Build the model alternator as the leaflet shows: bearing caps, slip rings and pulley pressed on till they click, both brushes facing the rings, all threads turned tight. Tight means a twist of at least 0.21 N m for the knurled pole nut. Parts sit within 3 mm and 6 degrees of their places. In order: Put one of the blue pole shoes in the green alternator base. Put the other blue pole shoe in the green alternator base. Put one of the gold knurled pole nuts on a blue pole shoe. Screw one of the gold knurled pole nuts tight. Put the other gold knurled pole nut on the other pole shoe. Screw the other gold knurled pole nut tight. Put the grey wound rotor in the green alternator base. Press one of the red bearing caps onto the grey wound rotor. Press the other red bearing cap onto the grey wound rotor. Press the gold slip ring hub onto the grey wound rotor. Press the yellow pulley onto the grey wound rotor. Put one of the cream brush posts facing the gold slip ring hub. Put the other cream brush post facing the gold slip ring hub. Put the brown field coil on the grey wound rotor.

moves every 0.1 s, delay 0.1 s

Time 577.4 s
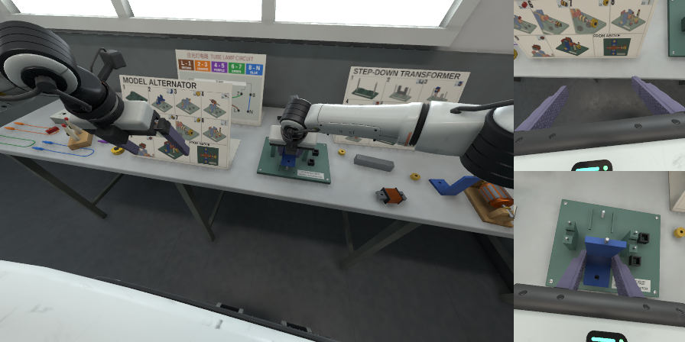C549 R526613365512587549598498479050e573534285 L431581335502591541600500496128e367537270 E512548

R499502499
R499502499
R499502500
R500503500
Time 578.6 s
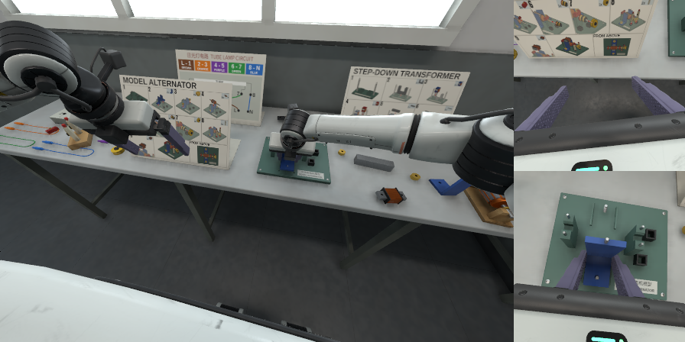C549 R526619365511586549598499480050e573537285 L431581335502591541600500496128e367537270 E512548

R500503500
R500503500
R500503500
R500505500
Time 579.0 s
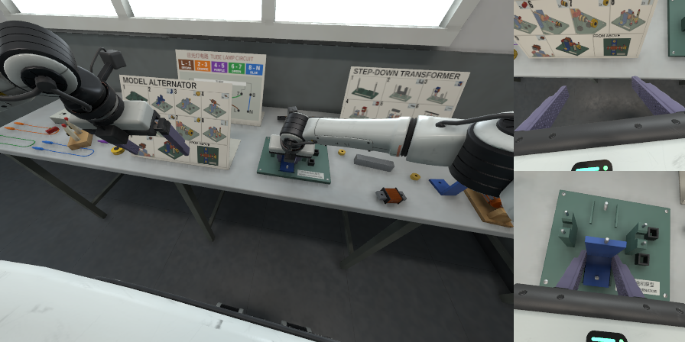C549 R526621365510586549598499480050e573539285 L431581335502591541600500496128e367537271 E512548

R500507500
R500499500
hold
hold
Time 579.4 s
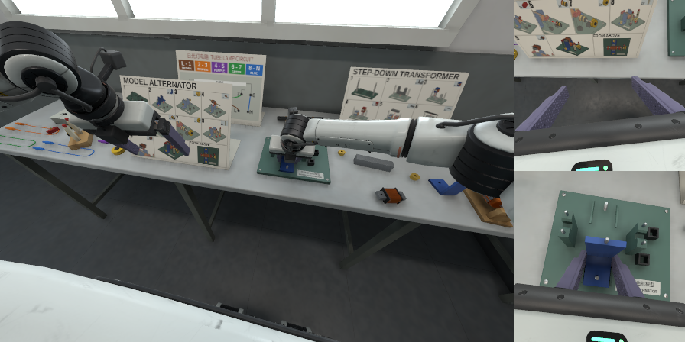C548 R526621366510586550598500480050e573539285 L431581335502591542600500496128e367537271 E512548

hold
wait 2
R499501500500500500516
hold
hold
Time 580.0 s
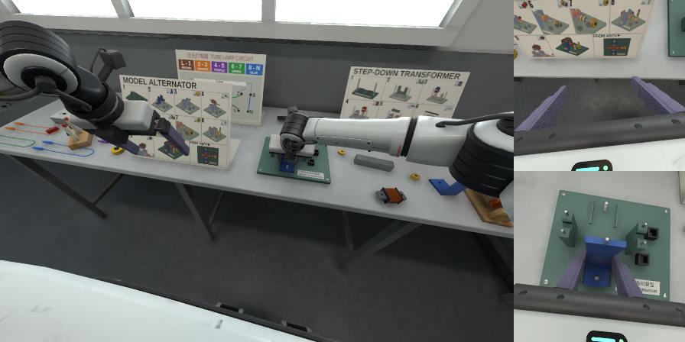C549 R526621365511586549598499480050e572539285 L431581335502591542600500496128e367537270 E512548

hold
hold
hold
R500495497
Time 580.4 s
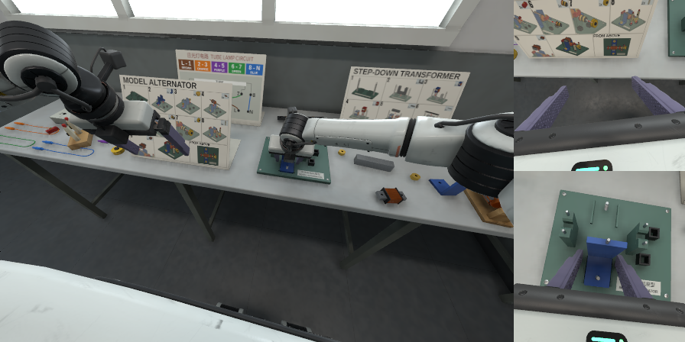C548 R526621366510586549598499480066e572539285 L431581335502591542600500496128e367537271 E512548

R499486492
R497476487
R496469482
R496467481
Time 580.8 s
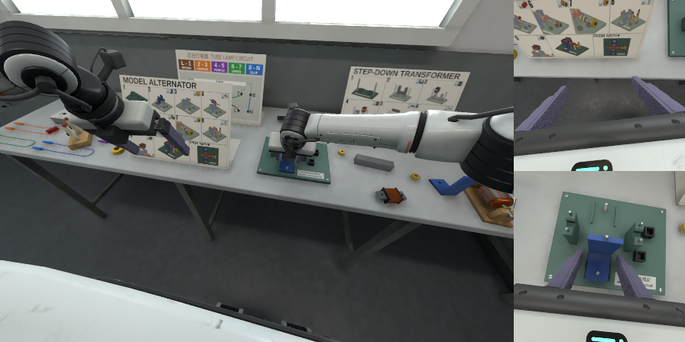C548 R525615362510586550598499480066e575535285 L431581335502591541600500496128e367537271 E512548

R497471483
R498480488
R499491495
hold
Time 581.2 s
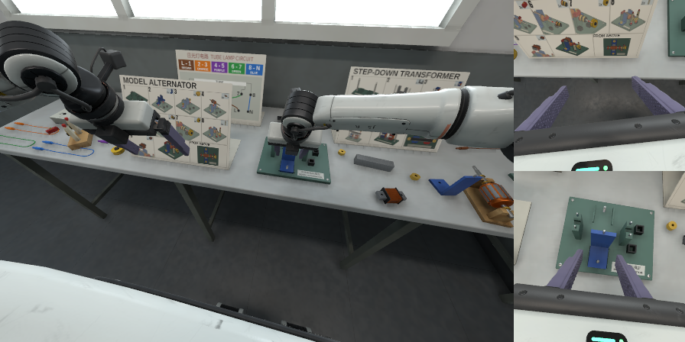C548 R524603355510586550598500480066e578527283 L431581335502591542600500496128e367537271 E512548

hold
hold
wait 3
R500501499
hold
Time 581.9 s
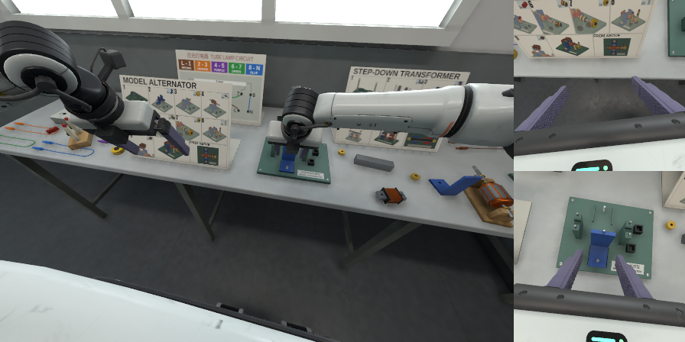C548 R524603355510586549598499480066e578527283 L431581335502591542600500496128e367537271 E512548

hold
hold
R500487500500499500504
R502473500
R514463497500499500500
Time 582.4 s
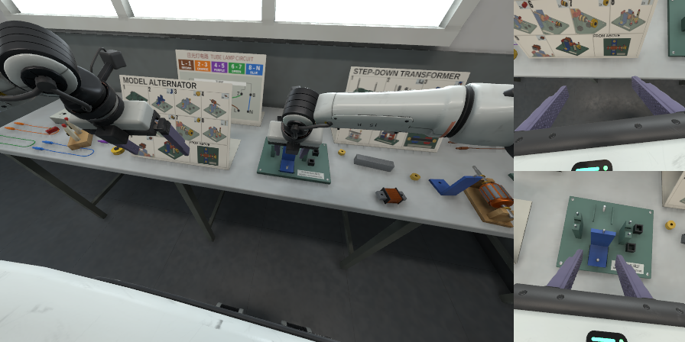C549 R524601355510586549598499481066e579526282 L431581335502591541600500496128e367537270 E512548

R529463493499498500500e526478484
R544473490499497500500
R554487487
R559497486499498500500
